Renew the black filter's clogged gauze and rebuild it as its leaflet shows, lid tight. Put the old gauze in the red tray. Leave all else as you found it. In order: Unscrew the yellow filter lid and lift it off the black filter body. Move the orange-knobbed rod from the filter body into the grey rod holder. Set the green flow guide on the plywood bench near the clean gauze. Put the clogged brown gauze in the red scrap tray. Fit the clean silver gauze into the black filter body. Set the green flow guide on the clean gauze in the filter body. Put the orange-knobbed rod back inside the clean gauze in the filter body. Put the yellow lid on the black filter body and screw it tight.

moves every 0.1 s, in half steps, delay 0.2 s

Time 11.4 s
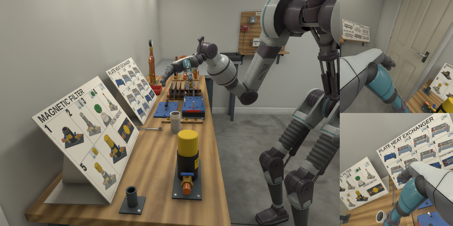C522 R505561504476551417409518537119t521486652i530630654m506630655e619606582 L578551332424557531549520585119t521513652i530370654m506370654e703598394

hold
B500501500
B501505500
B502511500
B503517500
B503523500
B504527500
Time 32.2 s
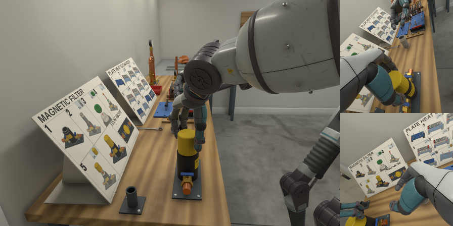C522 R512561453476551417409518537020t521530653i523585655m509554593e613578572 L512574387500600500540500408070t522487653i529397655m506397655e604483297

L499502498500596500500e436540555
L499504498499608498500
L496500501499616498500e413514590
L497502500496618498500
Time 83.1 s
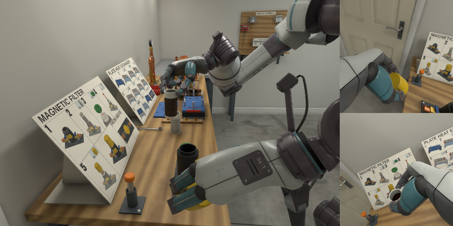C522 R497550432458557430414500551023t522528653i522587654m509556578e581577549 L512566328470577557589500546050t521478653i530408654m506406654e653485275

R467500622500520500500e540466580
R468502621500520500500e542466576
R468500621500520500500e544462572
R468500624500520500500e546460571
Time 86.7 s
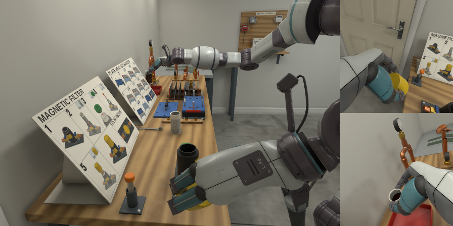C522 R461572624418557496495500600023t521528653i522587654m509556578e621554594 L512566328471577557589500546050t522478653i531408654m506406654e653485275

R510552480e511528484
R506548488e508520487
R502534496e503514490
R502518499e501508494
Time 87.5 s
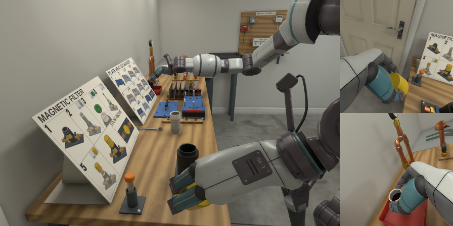C522 R464585620418557496495500600023t521528653i522587654m509556578e624561590 L512566328471577557589500546050t522478653i531408654m506406654e653485275

R500504500
R500508500
R500510500
R500510500
R500500500
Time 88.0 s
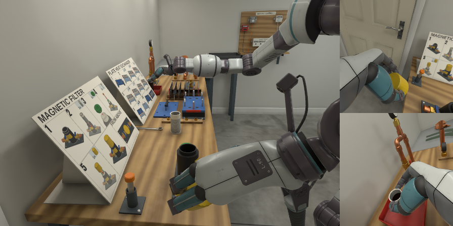C522 R464586620418557496495500600023t522528653i522587654m509556578e624562589 L512566328471577557589500546050t522478653i531408654m506406654e653485275

hold
hold
hold
hold
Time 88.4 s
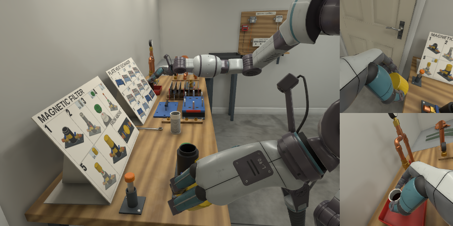C522 R464586620418557496495500600023t522528653i522587654m509556578e624562589 L512566328471577557589500546050t522478653i531408654m506406654e653485275

R500500500
Rt500507499i501494499
Rt500502500i500498500
Rt500499500i500501500
hold
Rt500499500i500501500
Rt500499500
Rt500496500i499503500
Rt500493500i499508500m500499505
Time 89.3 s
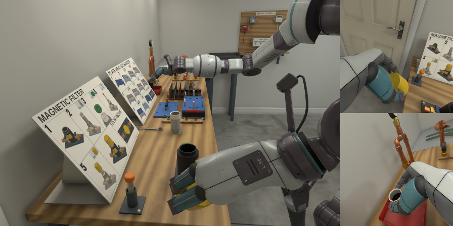C522 R464586620418557496495500600026t522526653i522589655m509556578e624562589 L512566328471577557589500546050t522478653i531408654m506406654e653485275

Rm500498509
Ri500504500m500498509
Rm500500508
Rm500501506
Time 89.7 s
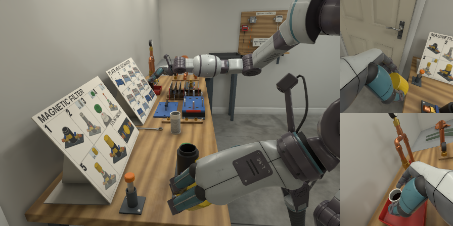C522 R464586620418557496495500600035t522520653i521597655m509553586e624562589 L512566328471577557589500546050t522478653i531408654m506406654e653485275

R500498500
R500488500
R504474495m500500501
R509458478500494500500
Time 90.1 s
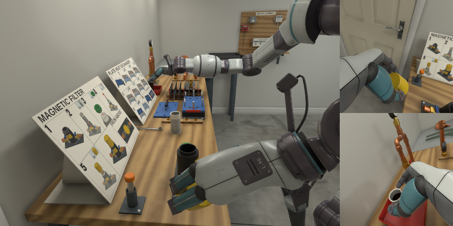C522 R464586620418557496495500600036t522519653i522597655m509554592e624562589 L512566328471577557589500546050t522478653i531408654m506406654e653485275

R515450456500490500500e523478520
R524444432500484500500e531476522
R531450412500478500500e539480518
R534464399500476500500e541486514
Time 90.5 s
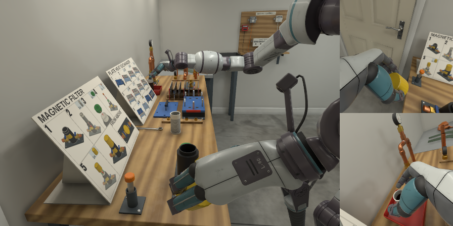C522 R466578613418557493491500600036t522519653i522597655m509554593e626560592 L512566328471577557589500546050t522478653i531408654m506406654e653485275

R534482395500474497500
R534494392499472498500
R536496391499472498500e536498505
R537500390499472498500e533494508
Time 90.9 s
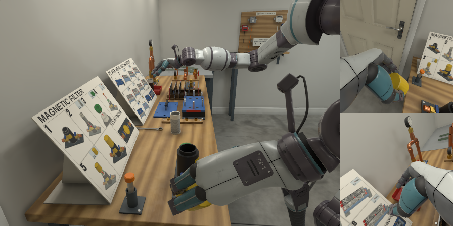C522 R474571589422558477472500596036t522519653i522597655m509554593e636557595 L512566328471577557589500546050t522478653i531408654m506406654e653485275

R536498388500472500500e528490507
R534500389500472500500e525492506
R534500389500472500500e518490507
R538504387499472498500e513490508
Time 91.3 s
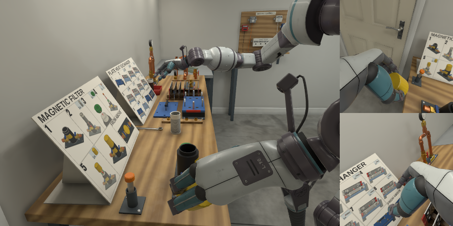C522 R482570566428559464455499589036t522519653i522597655m509554593e642556596 L512566328470577557589500546050t522478653i531408654m506406654e653485275

R536500385499472498500e509488508
R536500385499472498500e503486508
R536498388499472498500e496484508
R534500389499472498500e492484509
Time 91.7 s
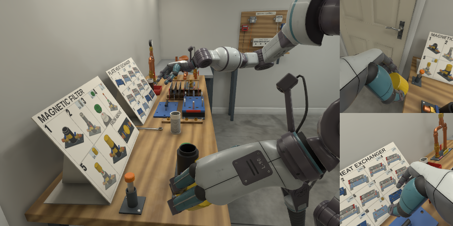C522 R489571542436559451439499579036t522519653i522597655m509554593e644554597 L512566328471577557589500546050t522478653i531408654m506406654e653485275

R534500389500472500500e484484509
R533500388500472500500e479484508
R534502389499472498500e472486506
R533502390499472498500e466486505
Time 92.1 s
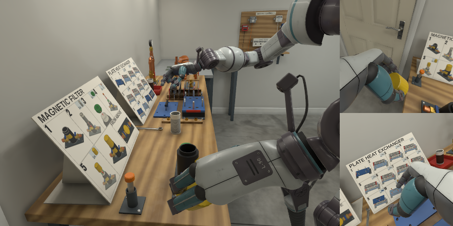C522 R496571521445560442427499568036t522519653i522597655m509554593e642553598 L512566328471577557589500546050t522478653i531408654m506406654e653485275

R533510390500472500500e463492500
R531520392500474500500e461502494
R530530400499476498500e464512489
R525532416499480498500e470516487
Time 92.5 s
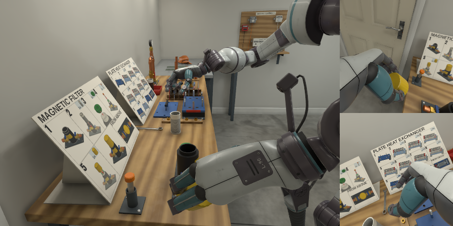C522 R504572498457560433415499553036t522519653i522597655m509554593e636551598 L512566328471577557589500546050t522478653i531408654m506406654e653485275

R519526438500484500500
R510514467
hold
hold
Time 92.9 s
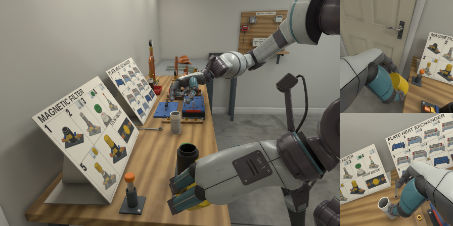C522 R509578482466561428409500542036t522519653i522597655m509554593e630554595 L512566328471577557589500546050t522478653i531408654m506406654e653485275

hold
R494514485
R486524468
R482532456
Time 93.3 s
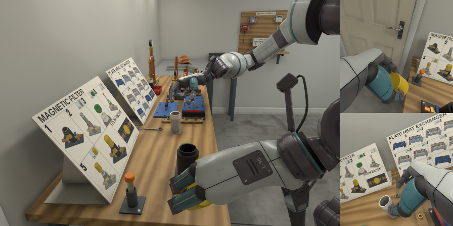C522 R509578482467560428409500542036t522519653i522597655m509554593e629555595 L512566328471577557589500546050t522478653i531408654m506406654e653485275

R480530453
R483526458
R484520465e478532471
R488514474e482520479 Lt501483497i498509498m501507498
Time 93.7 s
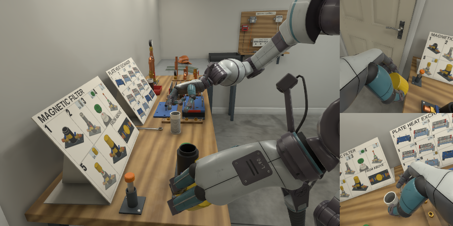C522 R505585473467560428409500542036t522519653i522597655m509554593e625565587 L512566328471577557589500546050t522478653i531408654m506406654e653485275

R491510482e488516484
R497506490e496510491
Re500504497 Lt501481497i499510499
R500498500
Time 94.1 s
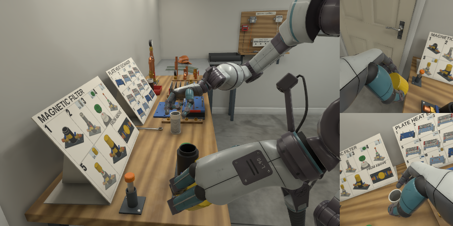C522 R503588468467560428409500542036t522519653i522597655m509554593e621570582 L512566328471577557589500546050t522478653i530408654m506406654e653485275

Lt501480496i500511498m501508498
Rt500502500i500498500
R500500500500498500500t499505500i500495500 Lt501482497
Rt500509500i501492500
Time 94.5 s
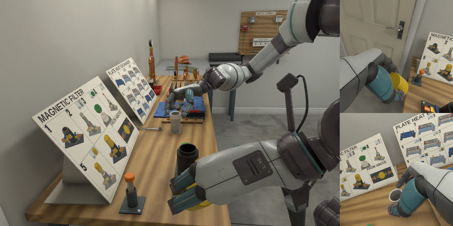C522 R503588468467560428409500542036t522519653i522597655m509554593e621571581 L512566328471577557589500546050t522477653i530408655m506406654e653485275

Rt500511500i501490500
Rt500502500i500498500
Rt500504499i500495499m500500498
Rt501507498i501492498m500499496
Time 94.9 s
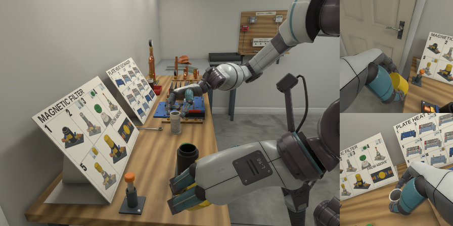C522 R503588468467560427409500541024t522527654i522589655m509554593e621570582 L512566328471577557589500546050t522477653i530408654m506406654e653485275

Rt501508498
R500498500t500509499i501491499m500500496
R500490500t500509499m500500496
R500480500m500500496
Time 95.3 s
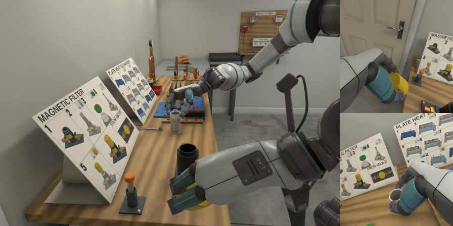C522 R503588468467560427409500541023t522528653i522588654m509553589e621570582 L512566328471577557589500546050t522477653i530408654m506406654e653485275

R501462494m500500496
R501444484
R502422463m500500496e453498488
R505408444500498500500e434504472
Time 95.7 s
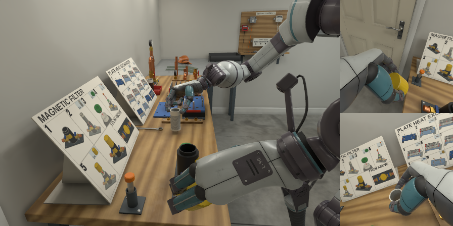C522 R503580466467560427409500541023t521528653i522588655m509554583e618569582 L512566328471577557589500546050t522477653i530408654m506406654e653485275

R507404430500496500500e422512459
R508412424500496500500m500501498e416518445
R508430414500496500500e419526428
R510450403500496500500e424536412
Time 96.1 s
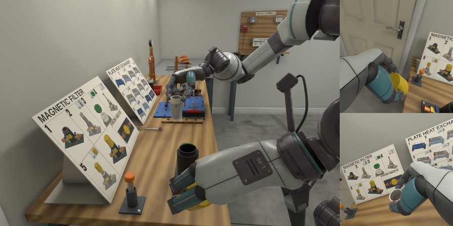C522 R504564455468560427408500540023t521528653i522588655m509554580e607570577 L512566328471577557589500546050t522477653i530408654m506406654e653485275

R510474393500494500500e433544398
R511492384500494500500e442548389
R510498380498494501500e446544385
R513498378498494501500e452538383
